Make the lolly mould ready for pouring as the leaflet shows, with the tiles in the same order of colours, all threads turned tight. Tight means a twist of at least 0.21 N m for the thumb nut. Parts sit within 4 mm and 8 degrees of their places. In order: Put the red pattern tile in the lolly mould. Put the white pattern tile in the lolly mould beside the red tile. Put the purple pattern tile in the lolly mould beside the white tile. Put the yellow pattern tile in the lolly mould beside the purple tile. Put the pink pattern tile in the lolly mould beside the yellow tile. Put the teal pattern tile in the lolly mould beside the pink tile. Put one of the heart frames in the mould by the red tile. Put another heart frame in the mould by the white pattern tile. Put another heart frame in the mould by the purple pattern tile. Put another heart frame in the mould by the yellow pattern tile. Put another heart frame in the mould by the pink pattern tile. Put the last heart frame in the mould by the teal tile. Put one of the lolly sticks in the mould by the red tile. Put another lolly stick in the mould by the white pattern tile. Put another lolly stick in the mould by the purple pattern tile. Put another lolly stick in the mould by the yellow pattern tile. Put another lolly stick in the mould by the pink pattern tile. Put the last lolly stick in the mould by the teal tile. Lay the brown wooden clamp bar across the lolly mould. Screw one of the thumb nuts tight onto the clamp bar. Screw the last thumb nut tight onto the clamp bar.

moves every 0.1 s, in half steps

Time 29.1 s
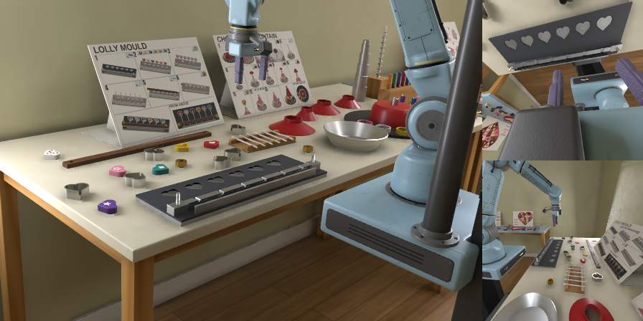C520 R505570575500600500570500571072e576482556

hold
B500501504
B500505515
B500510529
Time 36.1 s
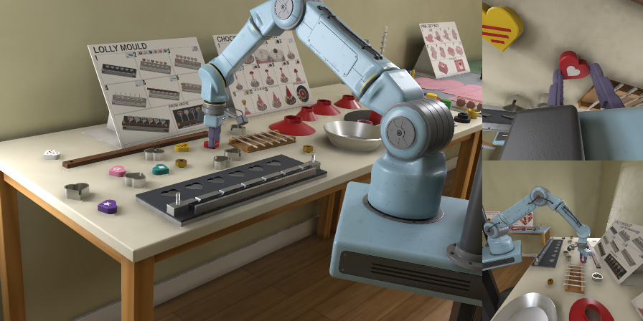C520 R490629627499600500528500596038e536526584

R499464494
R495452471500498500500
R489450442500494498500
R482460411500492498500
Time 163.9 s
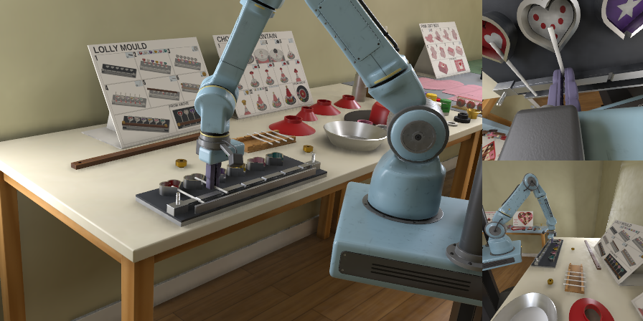C520 R493624537500600499570500571004e530499533

R500508500
R500506500
hold
hold
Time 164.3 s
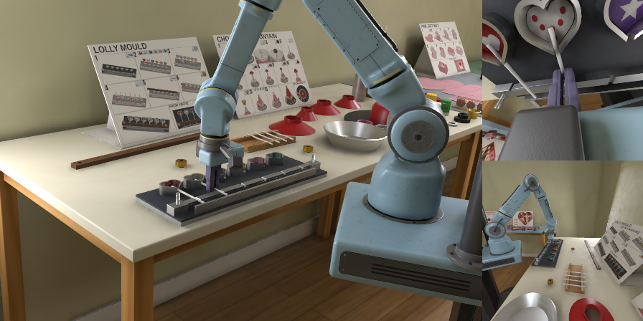C520 R493625537500600499570500571004e529500533

R500502500500500500506
hold
hold
hold
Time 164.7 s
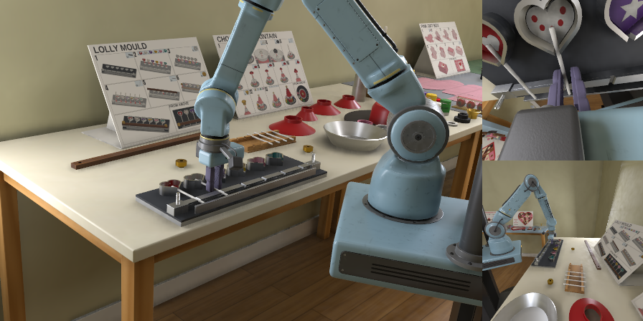C520 R493625537500600500571500571012e529500533

hold
hold
R498494498
R496488496
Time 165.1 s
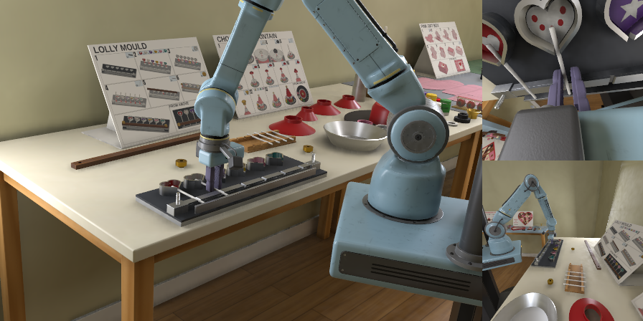C520 R493625537500600499571500571012e529500533

R496478496
R500470504
R510468535
R522472569500500498503
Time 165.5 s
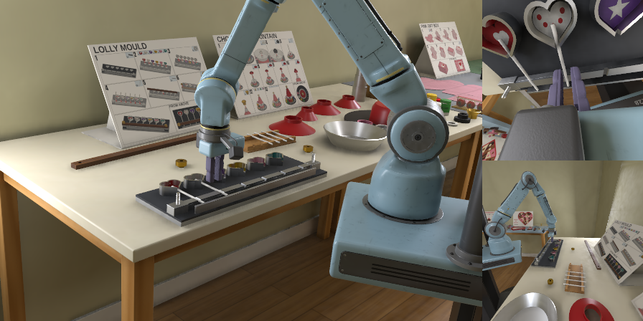C520 R494619539500600500570500571012e534496534

R529482594498502498503
R534492609
R535498615498502498500
R535498613498502498500
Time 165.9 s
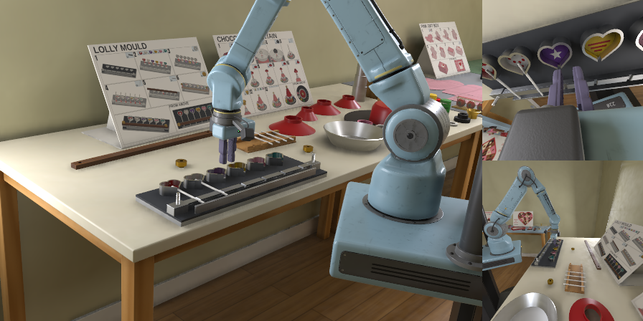C520 R500616562501600498571500570015e540495548

R535500613498502498500
R535500613498502498500
R533500613498504498500
R535500615498504498500
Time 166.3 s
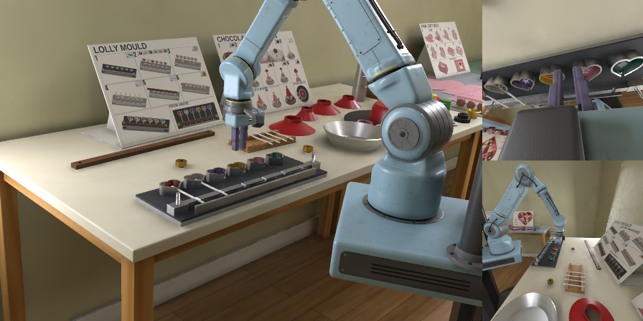C520 R508616587503600497573500569015e546498562

R535502615
R535500613498502500500
R535500613498502498500e531530564
R537502615498502498500
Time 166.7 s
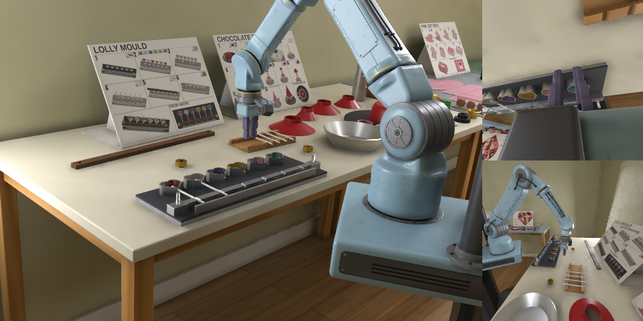C520 R514616609504600495574500568015e552504576

R535504613498502498500
R534506609
R527514594500502500500
R523520575
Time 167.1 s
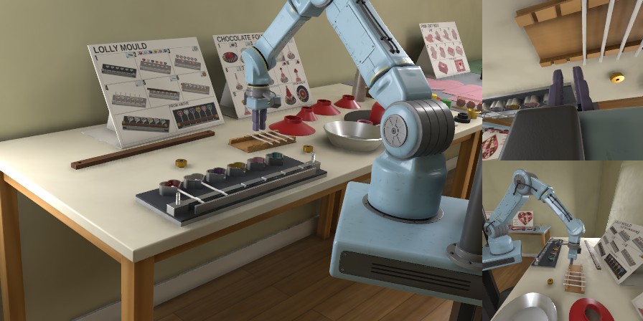C520 R522618636505600494574500567015e556514589

R515522548500502500500
R507518523
R501510508
hold
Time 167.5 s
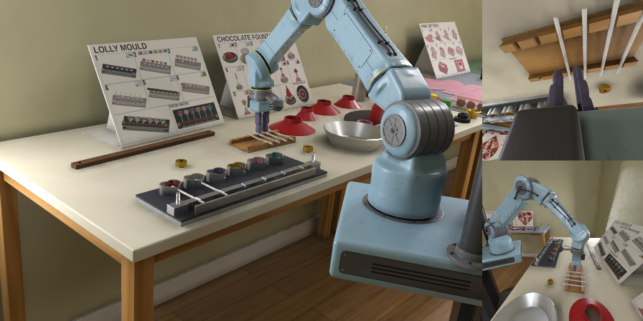C520 R524621643505600493575500566015e557519593

hold
hold
hold
R500516500
R500532500500498498500
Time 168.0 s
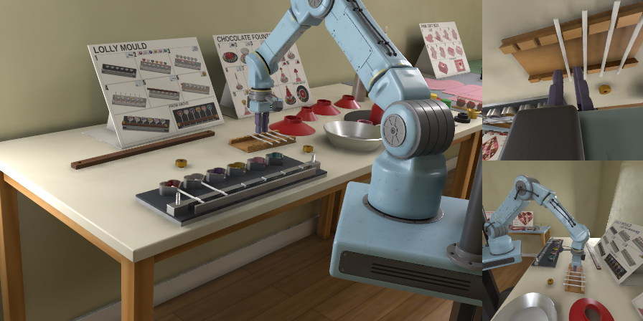C520 R524623643505600494575500566015e556520594

R502534502
R502522502
R504512502
R504504502
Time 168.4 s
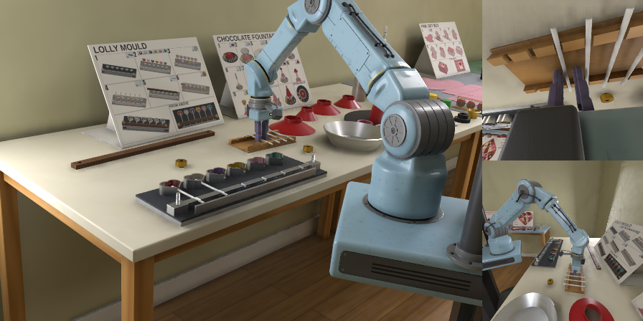C520 R524628643506600494574500567015e555523595

hold
hold
R500500500500500500491
hold
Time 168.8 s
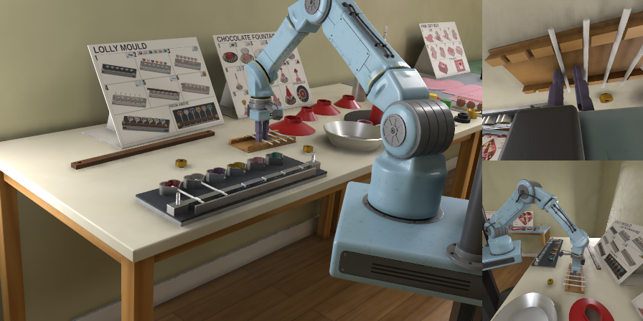C520 R525628644506600494575500567015e556523595

hold
hold
R500500500500500500497
hold
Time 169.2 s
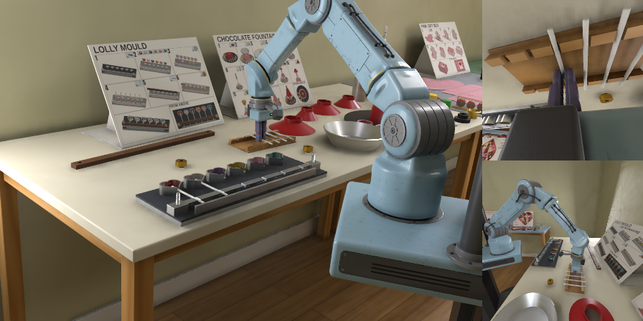C520 R525628644506600494575500567004e556523595

hold
hold
R500482500
R498464496
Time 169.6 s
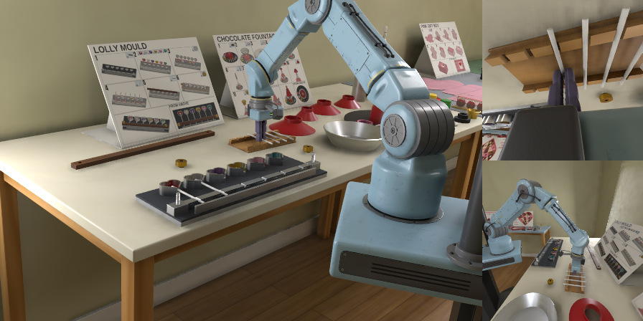C520 R525628644506600494575500567004e556522595

R495448473
R488446446
R482456415500498500500
R476474393
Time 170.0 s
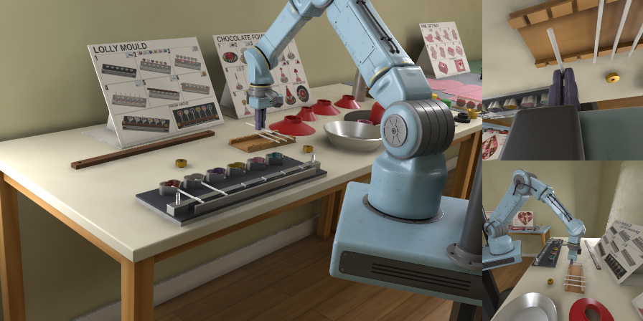C520 R523616633506600494574499567003e556511586

R474488382
R476496382498498500500
R476500382
R476500382500498500500
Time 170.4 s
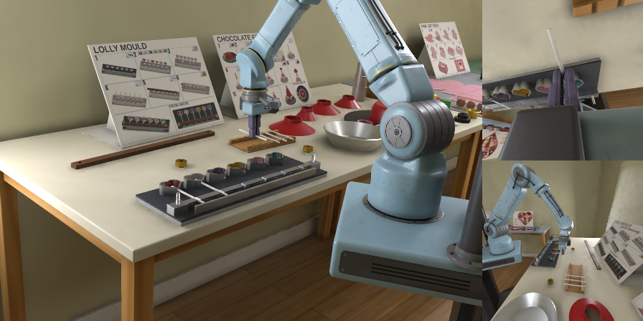C520 R517615606506600494573500568003e553501573

R476500382500498500500e484472446
R476500382
R476500380500498500500
R474500380
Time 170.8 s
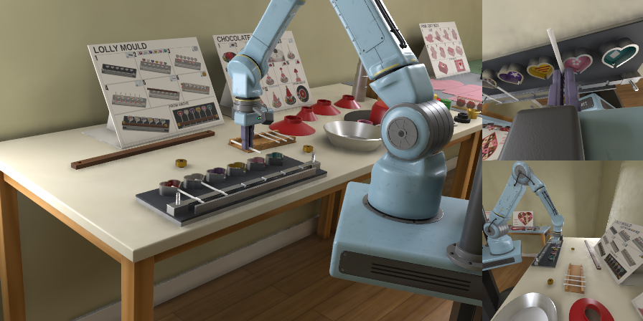C520 R512615580506600494572500569003e548495559

R475502384498498500500
R475506386
R479514401500498500500
R483520420
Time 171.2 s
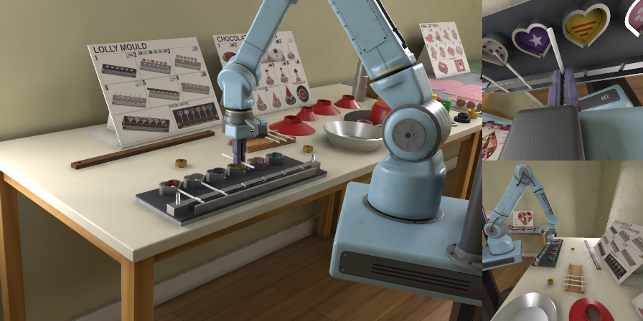C520 R508616558506600494572500570004e543494547

R490522450
R495518477
R499512492
hold
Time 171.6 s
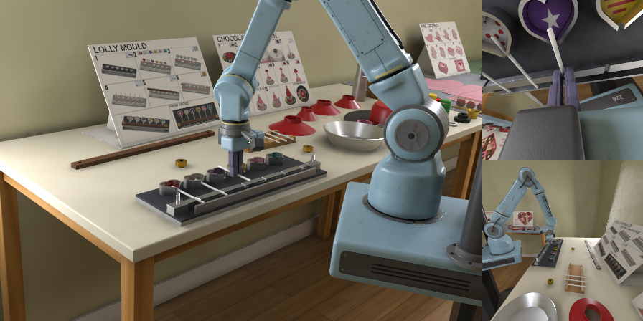C520 R506620548506600494571500570003e538495544

hold
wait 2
R500502500
R500506500498500498500
R500510500
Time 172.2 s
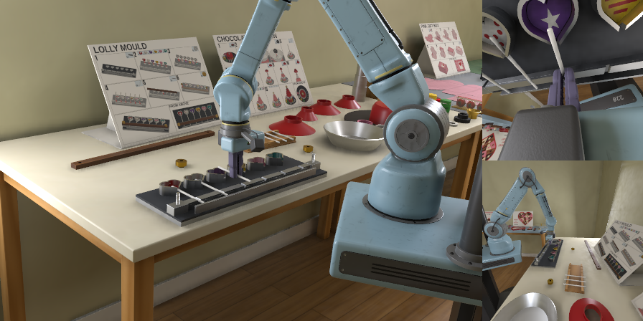C520 R506621548507600494571500570003e538496544

R500510502
R500508500
R500508500
R500508500
